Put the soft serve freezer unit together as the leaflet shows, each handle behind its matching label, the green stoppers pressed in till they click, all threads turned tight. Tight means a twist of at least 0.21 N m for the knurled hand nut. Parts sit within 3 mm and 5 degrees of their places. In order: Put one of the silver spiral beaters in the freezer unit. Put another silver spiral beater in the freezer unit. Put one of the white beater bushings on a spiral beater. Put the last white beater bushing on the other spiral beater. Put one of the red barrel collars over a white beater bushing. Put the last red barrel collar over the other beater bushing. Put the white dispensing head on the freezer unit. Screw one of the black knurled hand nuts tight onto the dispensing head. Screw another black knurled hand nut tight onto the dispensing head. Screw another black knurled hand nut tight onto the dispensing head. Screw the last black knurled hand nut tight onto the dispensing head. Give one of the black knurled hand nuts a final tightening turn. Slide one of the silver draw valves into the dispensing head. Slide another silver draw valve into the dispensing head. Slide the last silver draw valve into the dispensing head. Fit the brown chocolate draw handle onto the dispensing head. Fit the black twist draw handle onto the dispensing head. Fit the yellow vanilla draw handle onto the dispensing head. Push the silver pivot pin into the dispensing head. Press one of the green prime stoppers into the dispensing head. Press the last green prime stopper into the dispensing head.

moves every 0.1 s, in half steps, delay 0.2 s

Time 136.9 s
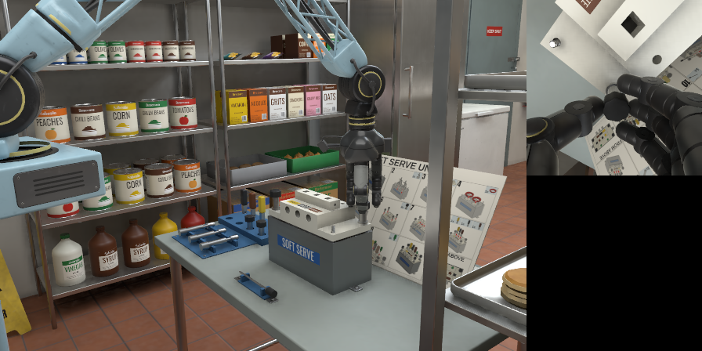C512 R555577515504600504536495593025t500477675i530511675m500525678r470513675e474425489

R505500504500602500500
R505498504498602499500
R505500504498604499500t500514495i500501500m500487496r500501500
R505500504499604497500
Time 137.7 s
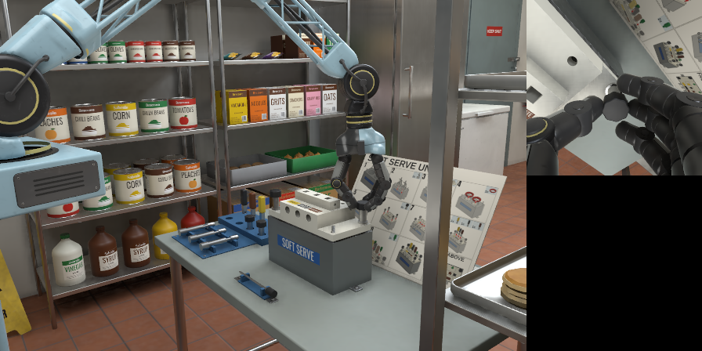C512 R554577516504600496597495475025t500476676i530511675m500525678r470513675e464432515

R504498500500600500500
R504500500498600499500e491538546
R504500500498600499500
R503500497500600500500
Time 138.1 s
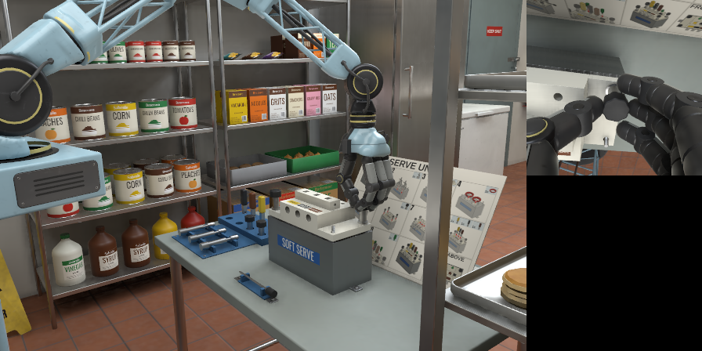C512 R555577516500600494557495418025t500476676i530511675m500525678r470514676e462438524

R503500497500598500500t500512496i500501500
R501498496500598500500e492542538
R501498496500598500500
R501500498500600500500
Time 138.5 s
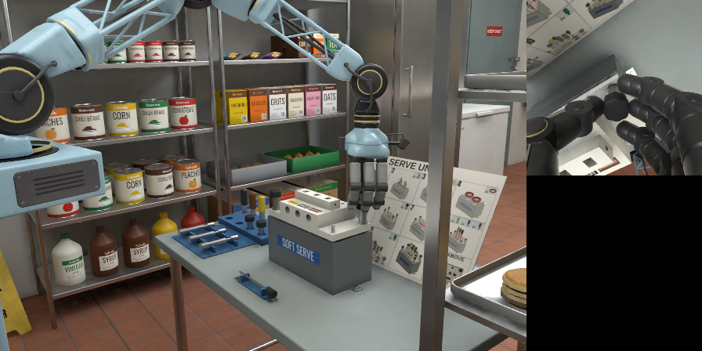C512 R555577516496600495490495401025t500477675i530511675m500526678r470514676e461445531

R499500497500598500500t500511496m500487496e496530522
R499498497500574500500t500505498m500494498
R498496499500536500500t500500499m500500501
R498490499500486500500t500499500i500501500m500501500r500501500
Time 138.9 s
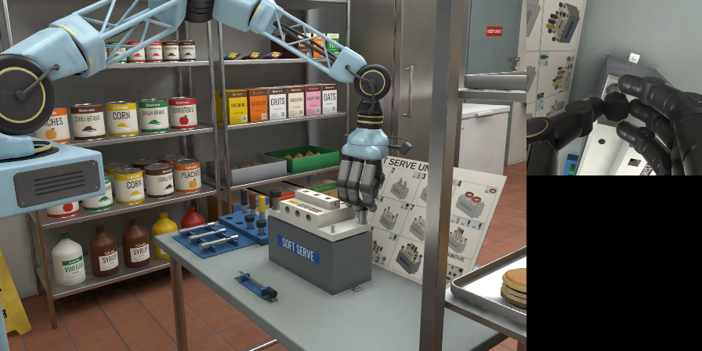C512 R555577516494600499429495430025t500477676i530512675m500526678r470514676e459452537

R498482499500438500500
R497482501500410500500t500500499i500502500m500501499r500502500
R498488499500400500500t500499500i500502500m500502500r500503500e507450460
R500496500500400500500t500495500i500507501m500505500r500507501e510452457
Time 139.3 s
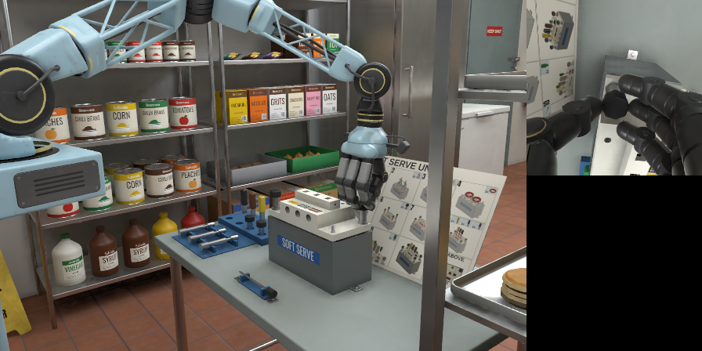C512 R555575516494600499431495428029t500475676i530513675m500527679r470515676e459451537

R500498500500398500500i500511502m500503500r500509501
R499500502500398500500t500497500i500510502m500501499r500509501
R499498502500398500500i500508501m500498499r500506501
R501498498501400498500i500504501m500497500
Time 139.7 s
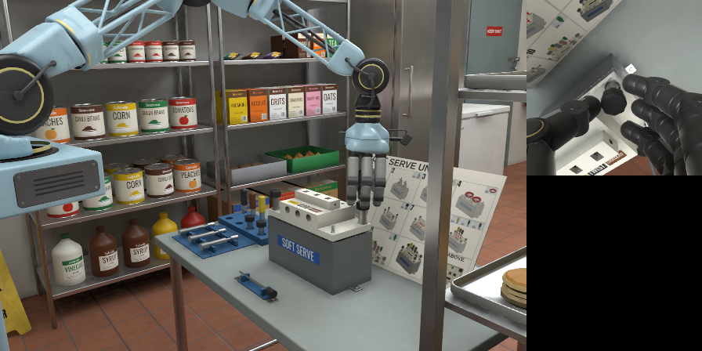C512 R555574515496600495495495400035t500472676i530519676m500530678r470521677e460442529

R498500499501400498500i500503501r500502501
R498500499500398500500
R498498499500398500500
R501498498500398500500
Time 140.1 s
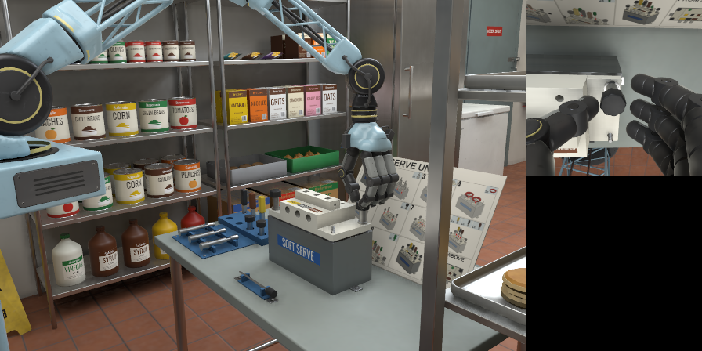C512 R555574516501600494562495422034t500471676i530527678m500528678r470527678e462435522

R498498499500400500500e512474453
R500500500500400500500
R500500500500400500500t500499500
R499500497500398500500
